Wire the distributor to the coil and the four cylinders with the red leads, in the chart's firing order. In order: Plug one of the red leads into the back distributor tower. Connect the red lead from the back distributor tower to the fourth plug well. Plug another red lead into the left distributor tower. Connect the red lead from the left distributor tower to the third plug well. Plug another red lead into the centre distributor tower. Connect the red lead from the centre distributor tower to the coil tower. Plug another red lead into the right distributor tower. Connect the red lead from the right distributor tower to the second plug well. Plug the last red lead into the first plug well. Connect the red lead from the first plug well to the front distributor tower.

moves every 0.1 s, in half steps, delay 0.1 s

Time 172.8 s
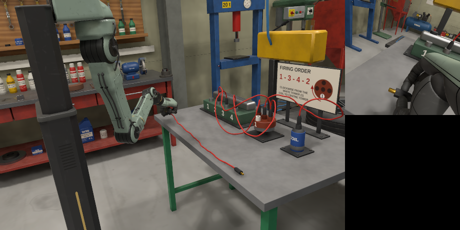C519 R481631649500591542585478548002t522539628i525569630m508552578r486550570e435613528

R516436504522482474500t502517492i503483490m500501498r500501497
R520438507519484473500t503520490i504481488m500502499r500501498
R525440507517486469500t504522489i503479486
R528446509516488468500t504524487i504477484
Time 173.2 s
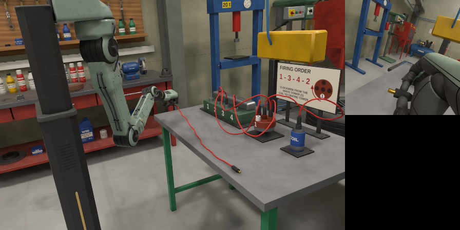C519 R486616651511583555571455553003t522540628i525569631m508554576r486551567e435614523

R534452510513488467500
R538456513508490465500
R541462515505492465500
R544470516505492465500
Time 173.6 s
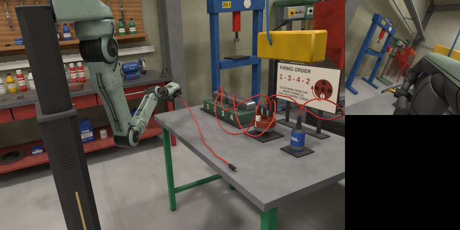C519 R494605654527573563552434555003t522540628i525569631m508554576r486552567e437614524

R547476517502494464500
R547478517499494463500
R550484517497496463500
R551490519495498464500
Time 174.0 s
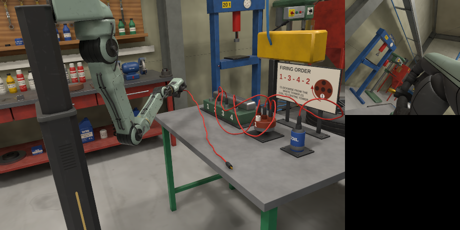C519 R507599658545562565526422557003t522540628i525569631m508554576r486552567e441612528

R549494520491498464500
R548496518489498465500
R548500518489500465500t504520490i504480488m500500499
R548500518486500464500t504519490i504481488
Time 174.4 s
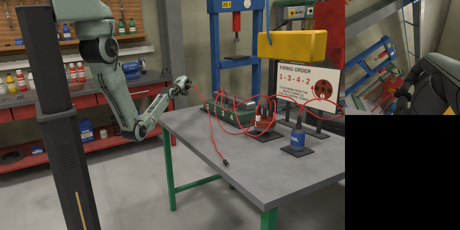C519 R517598662558554561507422562003t522540628i525569631m508554576r486552567e446610534

R548502518483502466500t503515493i503485491r500501499
R548502518482502469500t501511495i502489494m500500499
R546502519480504470500t501510496
R546500519479504468500t502513494i503487492m500500501
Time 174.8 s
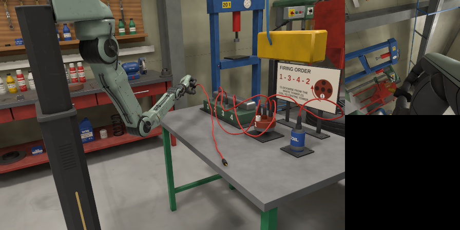C519 R529598666573544553488433573004t523539628i524569631m508554574r486552566e451607540

R543500519477504469500t501512495i502488493m500500501r500500501
R543502519475506473500t501515493i503486491
R543502519474508476500t501517492i503483490r500499501
R543502519474508476500t502520490i504481488
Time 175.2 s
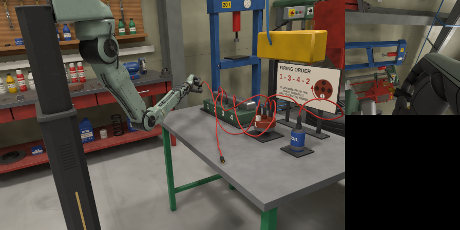C519 R540598670583536542478451585003t524539628i525569631m508554575r486552567e456602547

R543502519472508475500t503522488i504479486
R543504519471508478500t503524487i504477484
R541510518472508479500
R535520517470510480500
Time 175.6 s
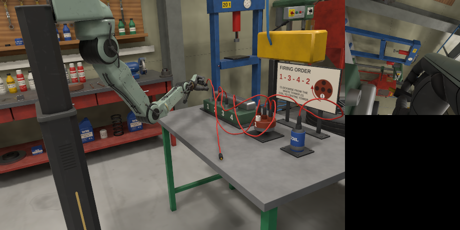C519 R549599674591529531477472593003t524540627i524569630m508554575r486552567e461596555

R526532513471510482500
R518540508476508486500
R511542503487504494500
R504532502496502498500
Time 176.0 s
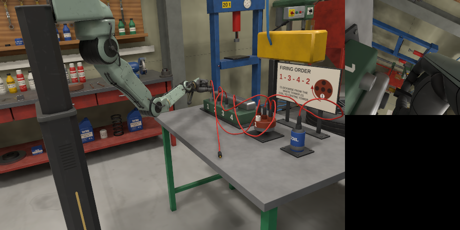C519 R555606675595522520481493598003t524540627i524569630m508554575r486552567e463591560

R500520500t503522489i505479486
Rt502518491i504482489
Rt502520490i504480488
R500500500t502516492i504483490m500500499r500501499
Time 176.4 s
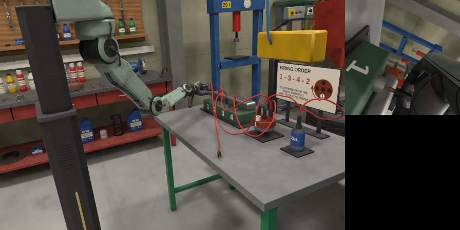C519 R555609676596522519481494598003t524540628i524569630m508554575r486552567e463591561

Rt501512495i503487493r500501498
R500502500498500501500t501510496i502489494r500501499
R500506500494500506500
R500510500491500508500m500500501r500499501
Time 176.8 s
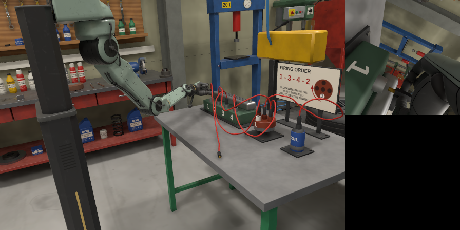C519 R555610676595523519482495598004t524539628i525569631m508554574r486553566e463590561

R500508500492500507500
R500508500
R500506500
R500506500
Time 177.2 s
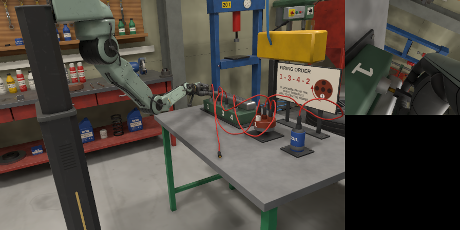C519 R555612676595527518482498598004t524539628i524569631m508554575r486552567e464590562

hold
hold
hold
hold
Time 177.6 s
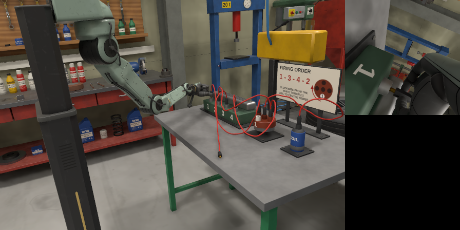C519 R555612676594527518482498598004t524539628i524569631m508554575r486552567e464590562

hold
hold
R502508499
R502516496
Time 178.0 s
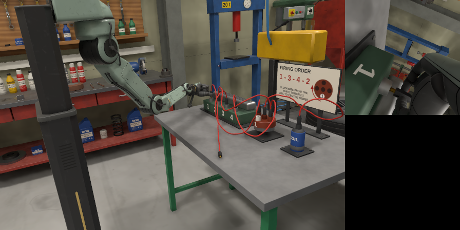C519 R555613676594527518482498598004t524539628i524569631m508554575r486552567e464590562

R502520496498508501500t501512495i503488493
R503524498498514501500t501515493i503485491
R502524499497518499500t502517492i504483490
R502526496497520499500t503520490i504480488
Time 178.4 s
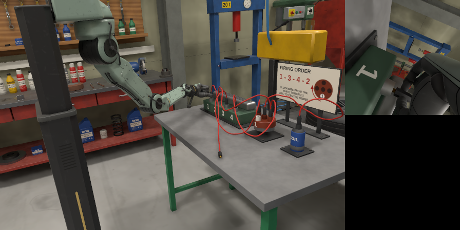C519 R555614675595527512488498599003t522540627i524570630m508554575r486552567e463587565

R502524496498526501500t504522489i505478486
R502524496498524501500t504523487i505476484
R503524494498502501500
R502524492498480501500t505523488
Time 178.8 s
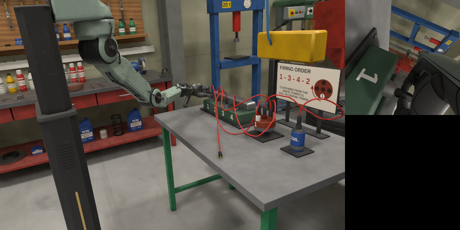C519 R555615675596527498503498600003t521540627i524569630m508554575r486552567e463584569

R502524492497476499500t504523488
R503518494497480499500
R503518494497480499500
R504518495497490499500
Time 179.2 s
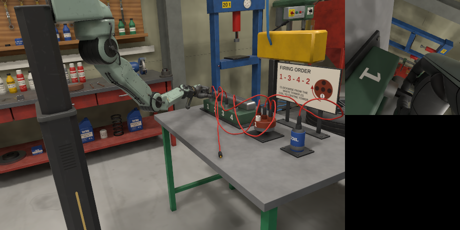C519 R555616675595527515485498599002t522541627i525570631m508554575r486552567e464589563

R504518495498506501500
R503518498497516502500
R503516498497518499500
R502506499
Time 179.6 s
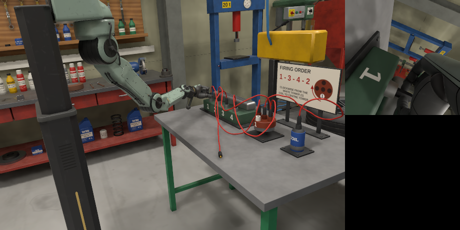C519 R555616675596527509491498600002t522541627i525570630m508554575r486552567e463587566

R502498499
R502496499
R502496499
R501498497
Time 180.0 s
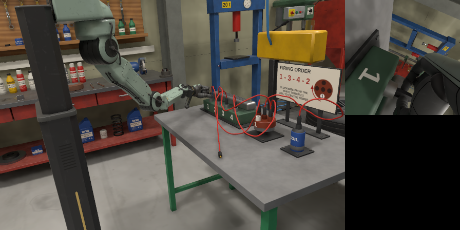C519 R555615675596527507494498600003t523540627i525569630m508554575r486552567e462587566

R502502496
hold
hold
R502502499t502517491i503482490
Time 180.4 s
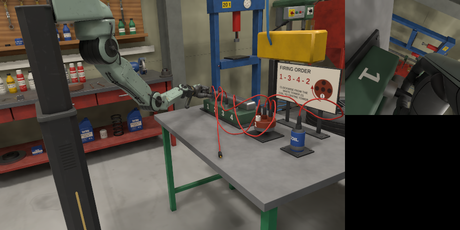C519 R555615675596527507494498600002t523541627i525570630m508554575r486552567e462587566

Rt501505498i501494498
Rt500499500i501500500
Ri500501500
hold
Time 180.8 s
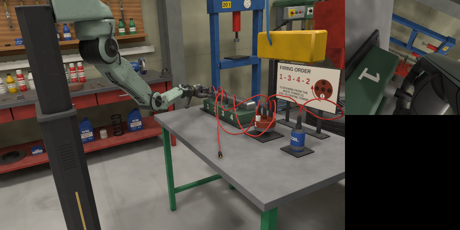C519 R555615675596527506494498600005t523538628i525571631m508554575r486552567e462587566

Rt500499500
Rt500497500i500502500
R502502499t500492501i499508499m500499505r500498504
Rt500491500i499511499m500499507r500497507
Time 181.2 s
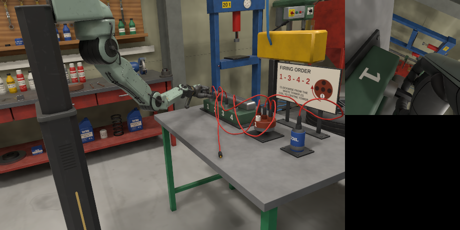C519 R555616675596527506494498600010t523535628i525574631m508554576r486551568e463587566

Rt500496501i499508500m500500507r500498509
Rt500501500i499502500m500500507r500499507
Rm500500506r500500505
R496496500m500499506r500500503
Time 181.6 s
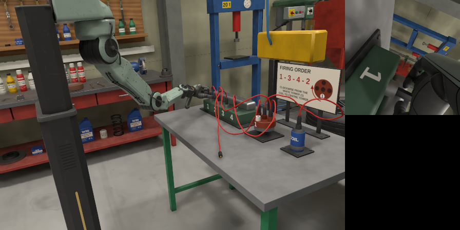C519 R555616675596527506494498600017t523532628i523581630m508553586r486549577e463587566

R478486499r500500502
R459474496501502502500
R437462491501510506500r500500501
R421454484502518511500
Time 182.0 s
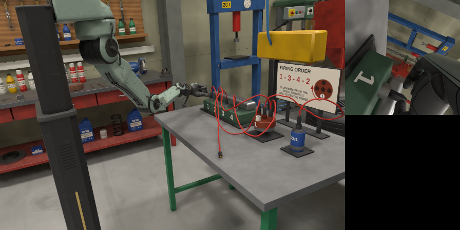C519 R544609673595530502498498600015t523532628i523581630m508552589r486549579e457591564

R415456466501524513500
R415462450502526515500
R419466441502528515500
R422468434504530514500
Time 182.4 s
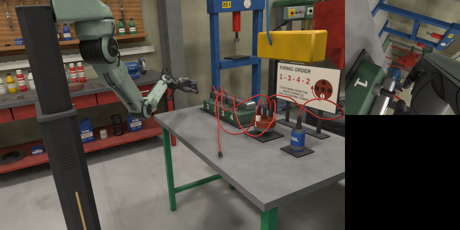C519 R528603664591540488514497599015t523532628i523581630m508552589r486549580e447596561

R425470430504530514500
R429474426504528514500
R438474418504528511500
R448480410504530511500
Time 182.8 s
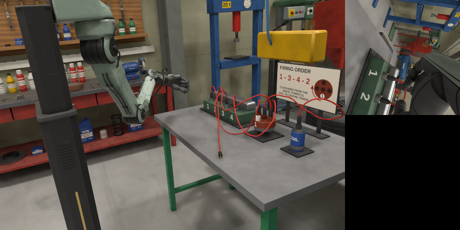C519 R512597647583549473533495594015t523532628i523581630m508552589r486549580e440601556

R460484403504530511500
R474488399505530509500
R488492396504530507500
R502496392504530507500
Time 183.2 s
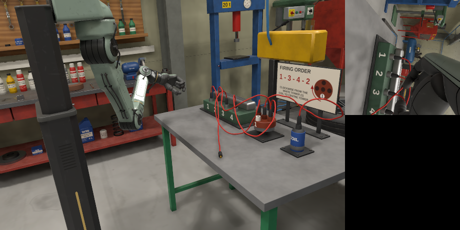C519 R505595624572556460552494585015t523532628i523581630m508552589r486549580e437605548

R516502391504530507500
R525506395505530504500
R535508397505530504500
R542512397502530503500
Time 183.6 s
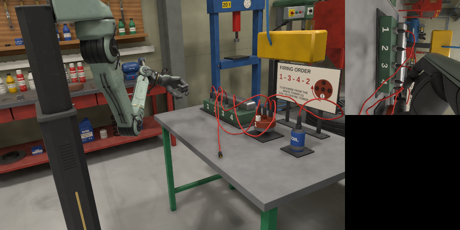C519 R509596601560562449568493573015t523532628i523581630m508552589r486549580e438609539

R546512399501530502500
R547512401503528501500
R544514400502528499500
R544514400501528497500
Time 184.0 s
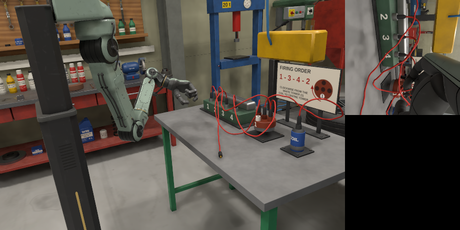C519 R518599579548564439582493557015t523532628i523581630m508552589r486549580e440612530

R546516399499528498500
R546518399499528498500
R545520402498528497500
R545526402498528497500
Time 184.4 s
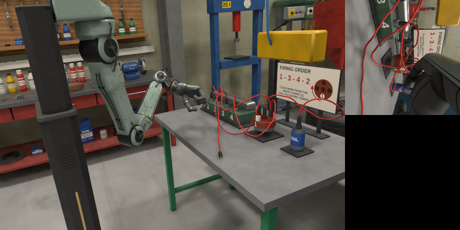C519 R527603557535563431592492539015t523532628i523581630m508552589r486549580e441614522

R545530402496528498500
R544534405495526496500
R544542409495526496500
R542552413495526496500
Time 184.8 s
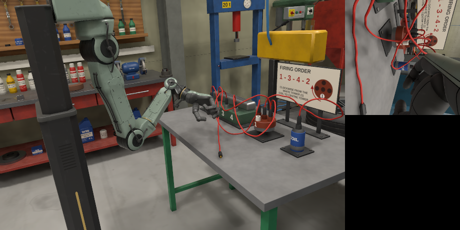C519 R536611536521561424598492520015t523532628i523581630m508552589r486549580e442615516

R534568423494526497500
R526580434494526497500
R517580450494522497500
R509574464495518496500
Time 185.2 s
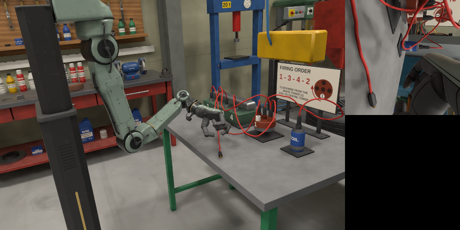C519 R541626521507558419600491502015t523532628i523581630m508552589r486549580e442615513

R504558475
R502540483
R499522491500500500500
hold
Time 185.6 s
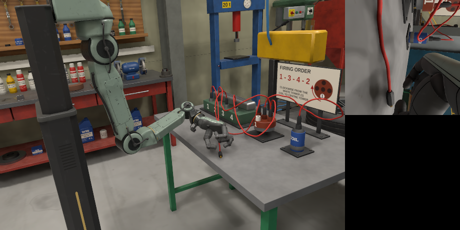C519 R541636517504557418599489497015t523532628i523581630m508552589r486549580e440615512

hold
R502500499
R502504487
R501512478
